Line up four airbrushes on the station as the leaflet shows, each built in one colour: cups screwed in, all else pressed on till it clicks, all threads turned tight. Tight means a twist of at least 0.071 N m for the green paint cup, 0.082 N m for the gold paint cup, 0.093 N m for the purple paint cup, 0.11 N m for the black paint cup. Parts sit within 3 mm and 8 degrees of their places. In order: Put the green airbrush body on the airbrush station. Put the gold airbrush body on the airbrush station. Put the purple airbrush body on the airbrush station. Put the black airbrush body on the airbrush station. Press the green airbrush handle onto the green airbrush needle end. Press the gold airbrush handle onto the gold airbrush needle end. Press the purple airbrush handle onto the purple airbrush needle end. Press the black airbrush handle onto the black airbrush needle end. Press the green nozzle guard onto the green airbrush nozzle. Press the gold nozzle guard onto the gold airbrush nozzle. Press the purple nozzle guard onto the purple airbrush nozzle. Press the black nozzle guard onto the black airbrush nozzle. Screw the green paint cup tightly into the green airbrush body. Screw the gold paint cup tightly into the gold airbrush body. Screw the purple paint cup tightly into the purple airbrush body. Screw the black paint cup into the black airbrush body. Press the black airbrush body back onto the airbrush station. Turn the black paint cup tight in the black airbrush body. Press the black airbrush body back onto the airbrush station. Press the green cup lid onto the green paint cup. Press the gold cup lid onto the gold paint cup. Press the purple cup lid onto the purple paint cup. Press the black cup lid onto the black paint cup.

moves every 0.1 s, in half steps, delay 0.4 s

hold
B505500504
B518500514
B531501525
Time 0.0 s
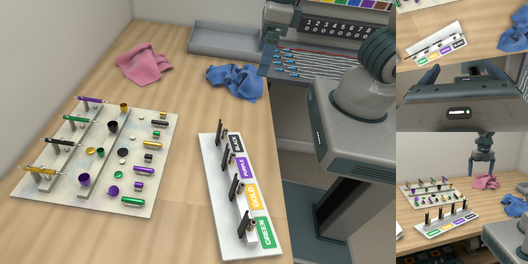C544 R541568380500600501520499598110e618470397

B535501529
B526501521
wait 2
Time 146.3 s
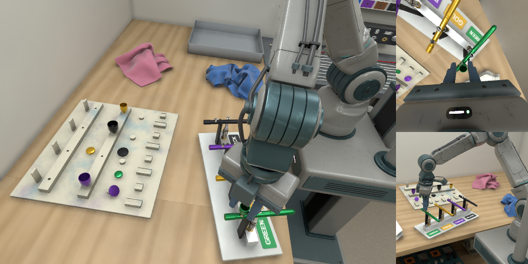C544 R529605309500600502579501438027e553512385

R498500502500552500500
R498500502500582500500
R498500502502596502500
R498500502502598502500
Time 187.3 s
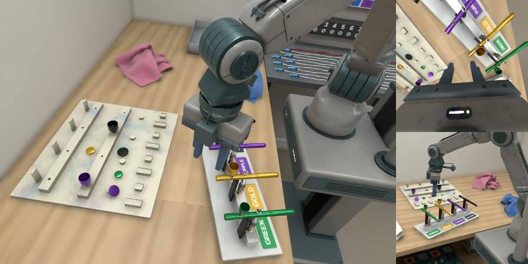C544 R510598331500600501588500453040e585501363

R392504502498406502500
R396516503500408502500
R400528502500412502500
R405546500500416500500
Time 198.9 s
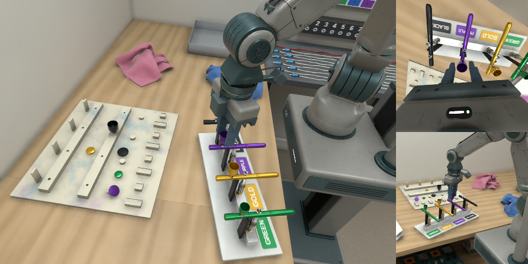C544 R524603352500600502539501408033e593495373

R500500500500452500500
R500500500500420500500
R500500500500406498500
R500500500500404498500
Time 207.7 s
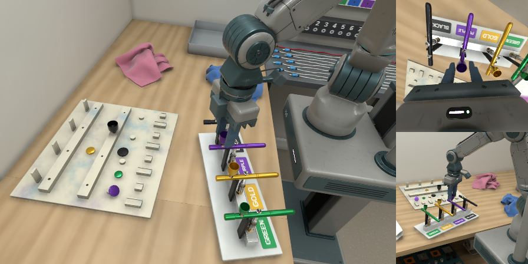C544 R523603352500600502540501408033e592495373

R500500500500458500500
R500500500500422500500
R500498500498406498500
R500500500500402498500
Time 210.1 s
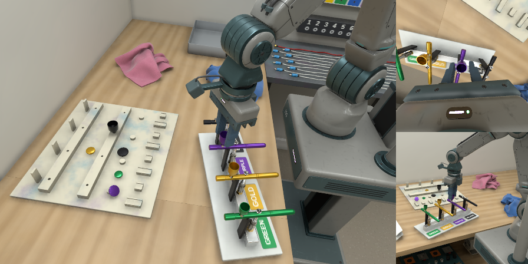C544 R523603352500600502450498587033e587494384

R500500500500404500500
R500500500500402498500
R500498500500402498500
R500500500500402498500
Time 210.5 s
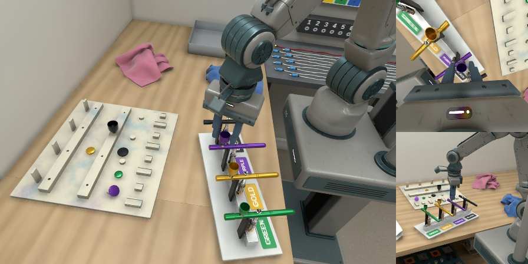C544 R523603352500600502406499534033e586494386

R500500502500402500500
R500500502500404500500
R500500500500404500500
R500500500500402498500
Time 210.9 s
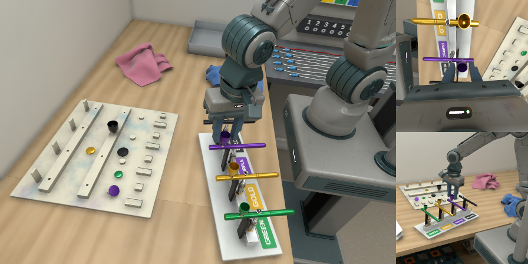C544 R523603352500600502406501466033e585494388

R500500500500402498500
R500500500500404498500
R502500500500404500500
R500500500500402500500
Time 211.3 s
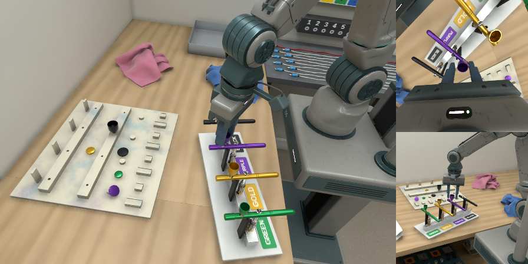C544 R523603352499600502442501418033e584494390

R500498502500416500500
R500498500500454498500
R500500500500486500480
hold
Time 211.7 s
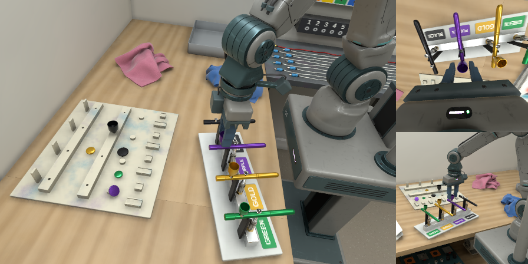C544 R523603352500600502517502401033e583494392

R500500500500500500500
hold
R500500502500514500500
R500500502500550502500
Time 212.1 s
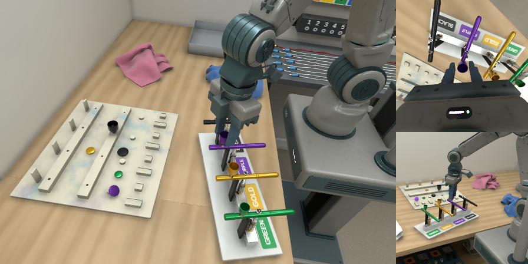C544 R523603352500600501553501415027e582494394

R500500502500582502500
R500500502500596502500
R500500502500598500500
R500500502500598500500
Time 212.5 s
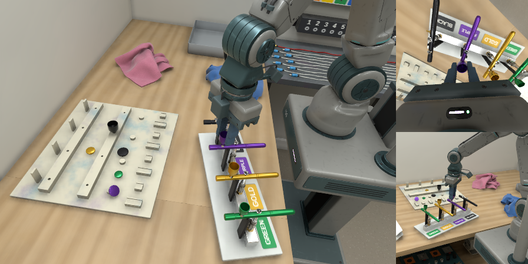C544 R523603352500600501550501414024e582494394

R499500504500598502500
R500500502500598502500
R500500502500598502500
R500500502500598500500
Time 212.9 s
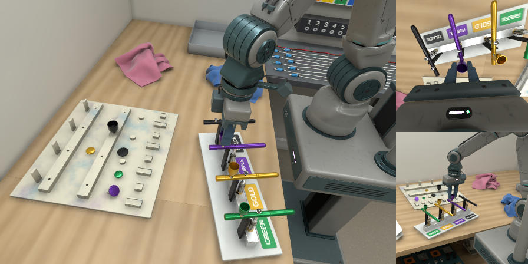C544 R524603352499600501490501400024e583494392

R500500502500596500500
R499500504500596500500
R500498502500598502500
R500498502500598502500
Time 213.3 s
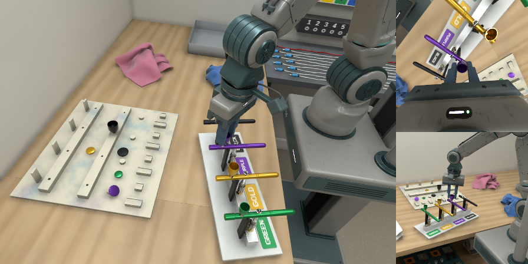C544 R523603352499600501429500430024e584494391

R500498502500598502500
R500498502500596502500
R502498502500596502500
R502498502500598502500
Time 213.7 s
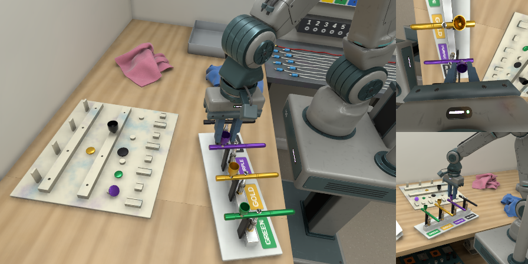C544 R523603352500600502400500491024e584494389

R502498502500598500500
R502498500500598500500
R502498500500596500500
R500498500500596500500
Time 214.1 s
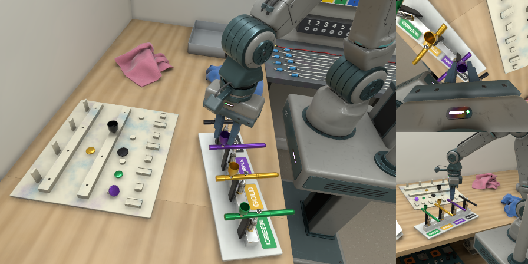C544 R523603352500600502418499557024e585494387

R500498500500598502500
R500498500500598502500
R500498500500596502500
R500498500500596502500
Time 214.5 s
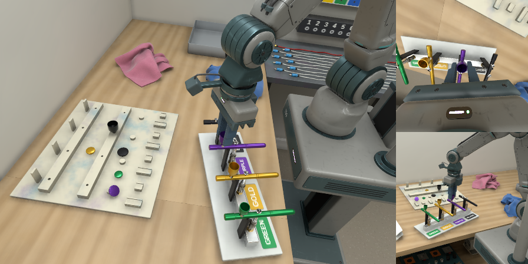C544 R523603352500600502466499594024e586494386

R500498498500596502500
R500498498500596502500
R500498498500596502500
R500498498500596502500
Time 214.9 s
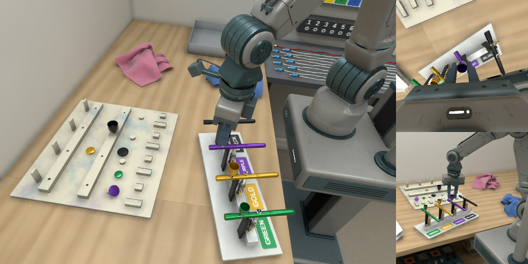C544 R523603352500600502542498591024e587494384

R500498498498596502500
R500498498498598502500
R500498498500598502500
R498498498500596502500
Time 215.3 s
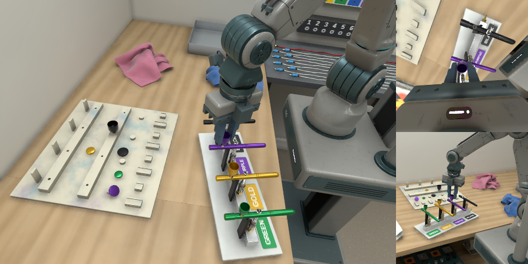C544 R523603352500600502590499544024e588494382

R498498498500596502500
R498498500499596504500
R498498500499588504500
R498498500500570502500
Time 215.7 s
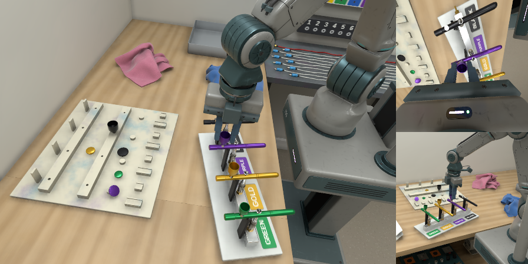C544 R523603352501600502597500476024e588494381

R500498500500548500500
R500498502500528500500
R502498500502514502500
hold
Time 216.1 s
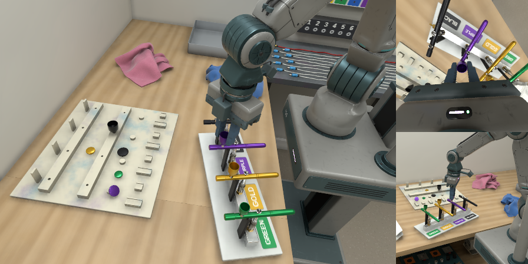C544 R523603352500600501561501421024e589494379

hold
hold
R502498502500500500513e506502491
Re506502491
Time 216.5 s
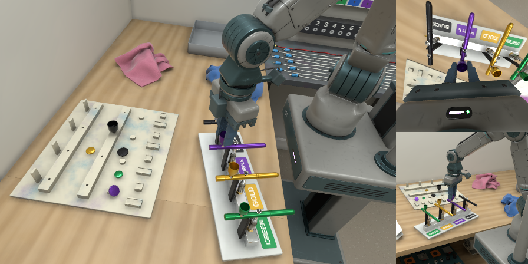C544 R523603352500600501541501409024e592495374

hold
hold
R498496500
R498486500
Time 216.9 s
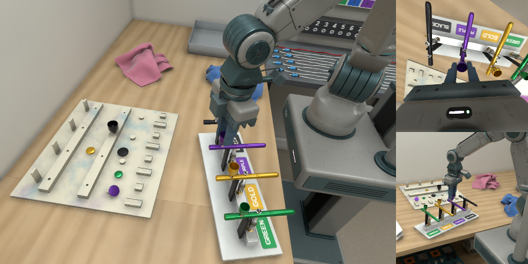C544 R523603352500600501540501408028e593495373

R493476503500494500500
R481470507500480500500
R461472514500458500506
R436480520500434500500
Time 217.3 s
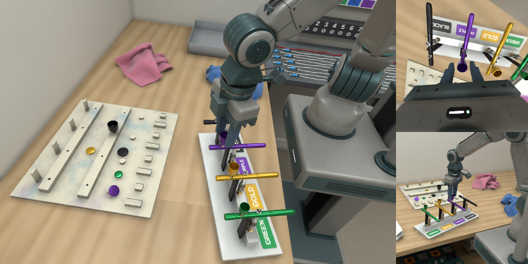C544 R523603352500600501540501408037e593495372

R418488527502418498500
R408492531502408498500
R406496531500402500500
R405498533498400500500
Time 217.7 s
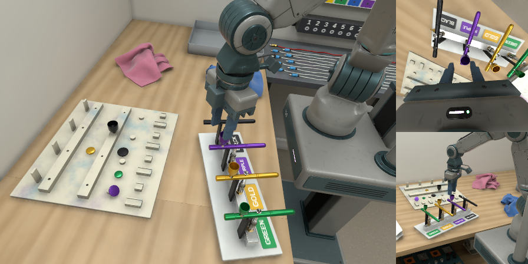C544 R519597353500600501553501415043e593495374

R405500533500400500500
R403500533500400500500
R406504531500400500500
R408514531500402502500
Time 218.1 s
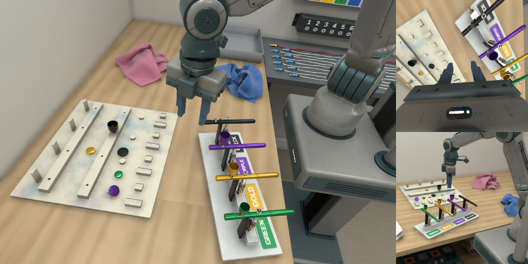C544 R501595359500600501593500463043e580499372

R410530530500406502500
R412548530500408500500
R414562528500412500500
R421570525500416500500
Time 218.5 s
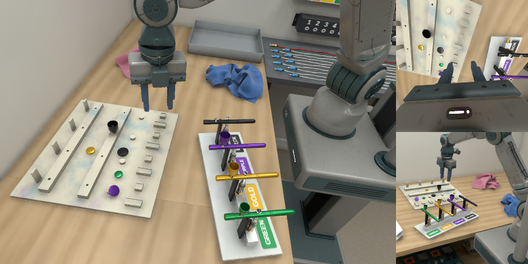C544 R482595366500600501594499533043e564507375

R431564523500426502500
R448550518500444502500
R466532511500464502500
R485514504500482502500
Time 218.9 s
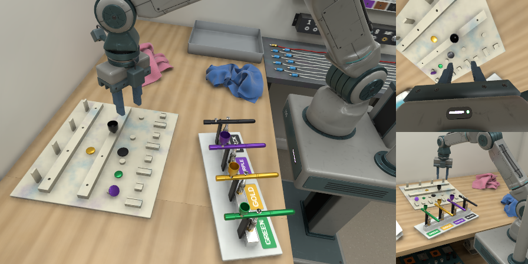C544 R463604373500600501554499584043e547519380

R496504501
hold
hold
R500508500
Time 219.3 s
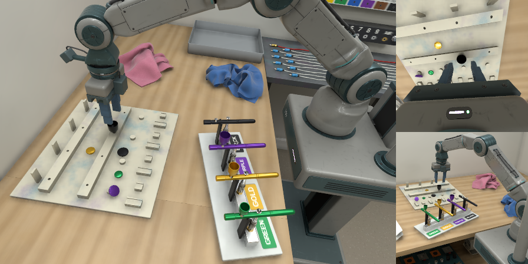C544 R452615377500600500515500599043e536531385

R500516498
R500526498
R500530498
R502530500
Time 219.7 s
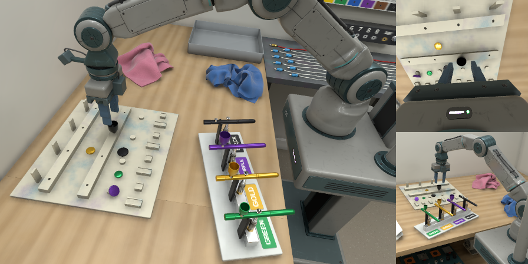C544 R452615377499600500512500599043e536531385

R502526500
R500518500e495508491
R500510500
R500504500
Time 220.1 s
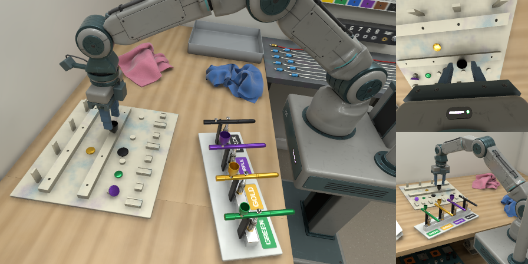C544 R451619377499600500513500599043e535533385

hold
R500500500500500500460
R500500500500500498460
R500500500500500500465
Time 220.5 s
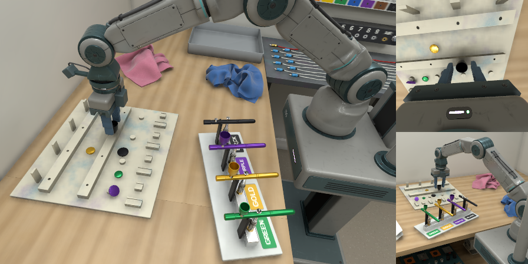C544 R452624377500600500513500599043e534534384

R500500502500500500500
hold
hold
R500494500
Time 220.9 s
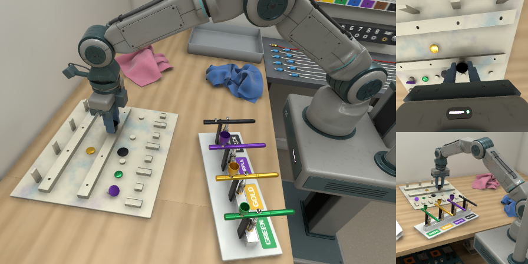C544 R452624377500600500513500599027e534535384

R502486500
R506470501500494500500
R512458500500484500500
R524446500500462500500
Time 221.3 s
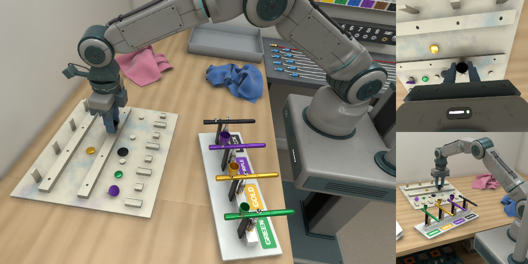C544 R452624377500600500513500599027e534535384

R539442498500442500500
R553440499500422500500
R561442500502408500500
R565446499502402498500
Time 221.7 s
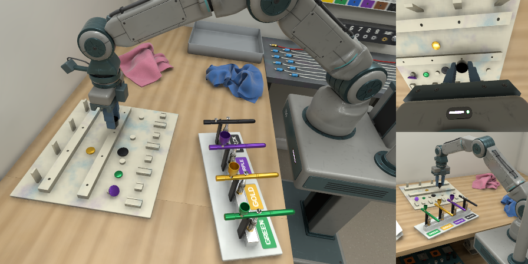C544 R453619377500600500508500600027e536531384

R565452499502402498500
R565464499500402498500
R565476501500402498500
R565488499500402498500
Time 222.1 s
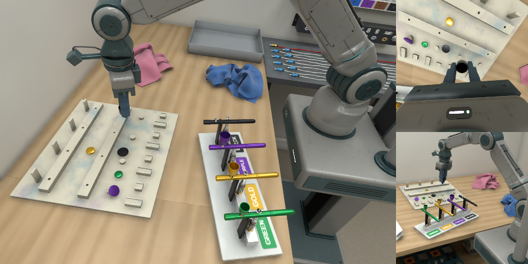C544 R461609377499600500465500594027e545519388

R565496499500402500500
R565498499500402500500
R565498499500402500500
R565500499502400498500
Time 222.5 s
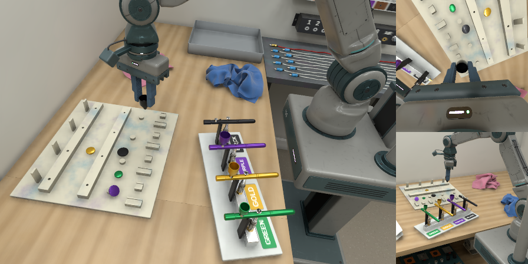C544 R476599376500600500408500540027e556508394

R565500499502400498500
R565498499500402498500
R565496499500402498500
R565496499500402498500
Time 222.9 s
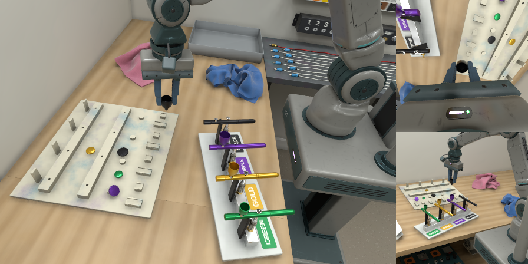C544 R490599375500600500404500471027e565502399

R565496499500402498500
R561496498500406500500
R557496499500412500500
R543498499500436498500
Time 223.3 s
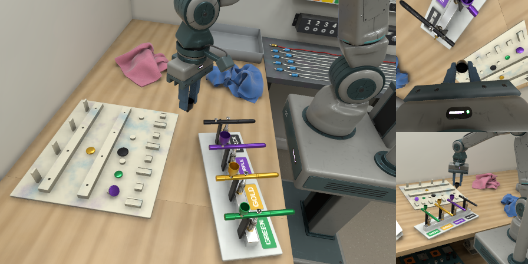C544 R503599375500600501447501416027e574497402

R527498498500460498500
R516500499500474498500e508498511
R510500500500484498500e501500516
R504498503498494500500e500500512
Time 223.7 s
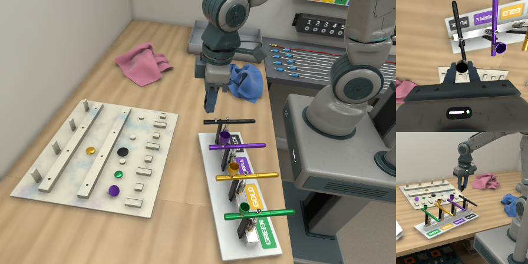C544 R516598374500600502511502401027e585493403

hold
hold
R500502500
R500504498
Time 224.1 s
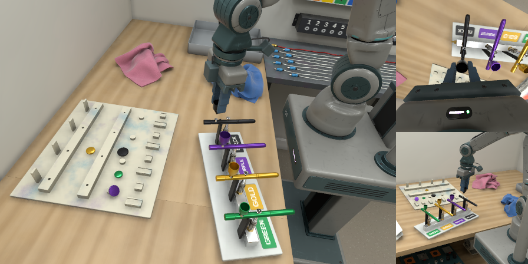C544 R520598374500600502533502406027e587492404

R500506498
R500510500
R500514500
R500514500
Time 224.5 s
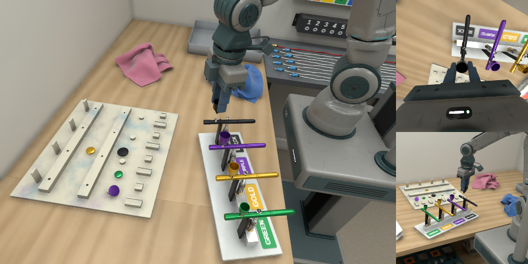C544 R520598374500600501533501406027e588492405

R500514500
R500512500
R500510500500504500500
R500504500500534500500
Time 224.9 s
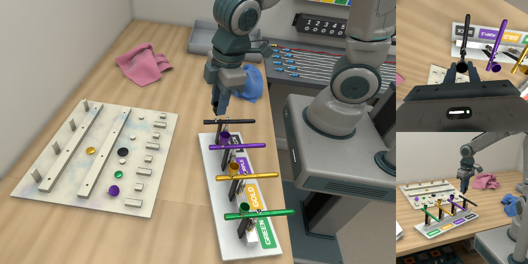C544 R520600374500600501533501406027e586493405

R500502502500570500500
R500500502500592500500
R500500500500598500500
R500500500500598500500
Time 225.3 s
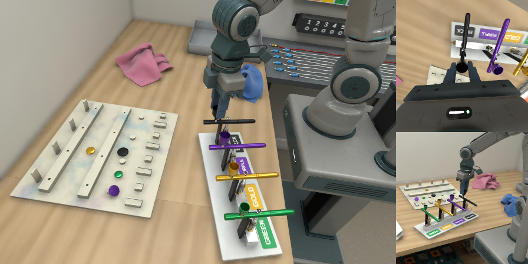C544 R520602374500600501532501405027e584493406

R500500500500598500500
R500500500500598500500
R500500500500598500500
R500500500502598500500
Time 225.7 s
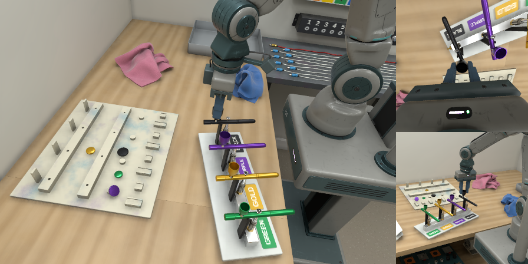C544 R520602374501600501475501403027e585493403

R500500500502598502500
R500500502500596502500
R500500502500596500500
R500500500500598500500
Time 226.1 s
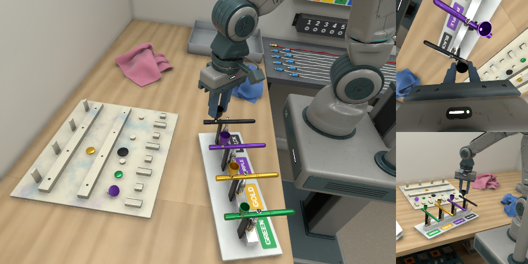C544 R520602374501600501424501435027e586493401

R500500500500598500500
R500500500500598500500
R500500502500598500500
R500500502502598502500
